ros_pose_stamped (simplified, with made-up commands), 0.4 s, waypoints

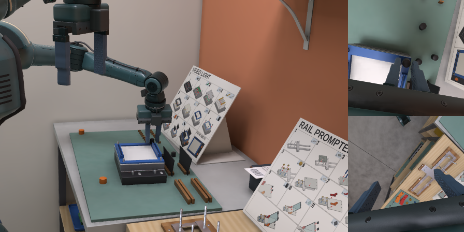R 333 -269 444, 0 0 -100, 43 90 0, 110. L 485 427 85, -3 24 -97, 99 15 1, 22. Base. Camera 431 -1147 620, 8 96 -28, 100 -7 4
right_pose: {position: {x: 0.3328, y: -0.2694, z: 0.4442}, orientation: {x: 0.218, y: 0.976, z: -0.001, w: 0.002}}
right_gripper: {position: 0.1100}
left_pose: {position: {x: 0.4854, y: 0.4269, z: 0.0852}, orientation: {x: -0.646, y: -0.754, z: -0.081, w: 0.089}}
left_gripper: {position: 0.0219}
base: {forward: 0.0000, left: 0.0000, turn_left: 0.000}

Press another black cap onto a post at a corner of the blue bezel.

right_pose: {position: {x: 0.3327, y: -0.2696, z: 0.4441}, orientation: {x: 0.218, y: 0.976, z: -0.001, w: 0.002}}
left_pose: {position: {x: 0.4900, y: 0.4597, z: 0.1021}, orientation: {x: -0.639, y: -0.765, z: -0.054, w: 0.054}}
left_gripper: {position: 0.0288}
base: {forward: -0.0001, left: 0.0000, turn_left: 0.000}
